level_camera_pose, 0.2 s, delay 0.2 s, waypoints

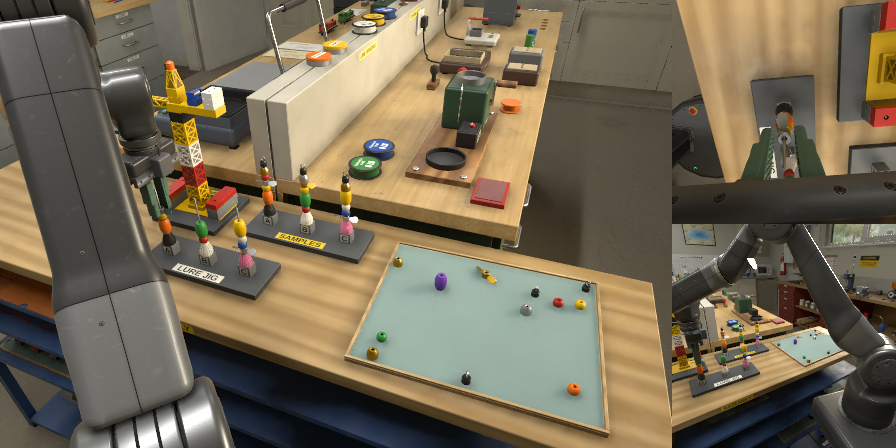R -351 497 777, 0 100 0, 39 0 92, 21. Base. Camera 624, -2 58 82, 100 3 0
R412624444500600500539500592021 B500500500

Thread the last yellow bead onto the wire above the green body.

R415611444500600500539500592029
